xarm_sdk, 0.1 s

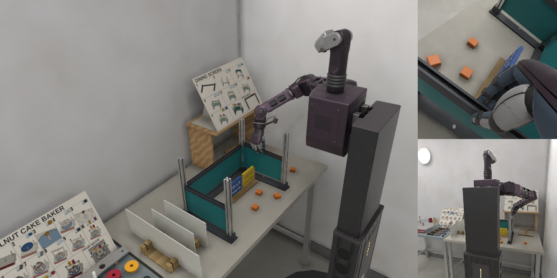R 446 -143 186, -16 -24 -96, -6 97 -23, 9, tips 13 28 105, 18 49 106, 4 49 105, -11 48 102, -23 46 91. Base. Camera -403 1174 1157, 59 -64 -50, -76 -65 -7
arm.set_servo_cartesian([446.1, -142.6, 185.9, -166.5, -9.9, -179.0])
arm.set_gripper_position(92)
arm.move_thumb(13.0, 27.7, 105.4)
arm.move_index(18.2, 48.6, 105.7)
arm.move_middle(3.8, 49.5, 105.0)
arm.move_ring(-10.6, 48.1, 101.9)
arm.move_little(-23.2, 45.6, 91.5)
base.move(0.0, 0.0, 0.0)

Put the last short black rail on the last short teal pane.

arm.set_servo_cartesian([445.9, -143.7, 184.5, -172.0, -10.1, -178.0])
arm.set_gripper_position(0)
arm.move_thumb(14.4, 44.6, 100.1)
arm.move_index(16.3, 35.7, 100.6)
arm.move_middle(3.8, 48.2, 104.6)
arm.move_ring(-10.4, 46.7, 101.4)
arm.move_little(-23.3, 44.1, 91.3)
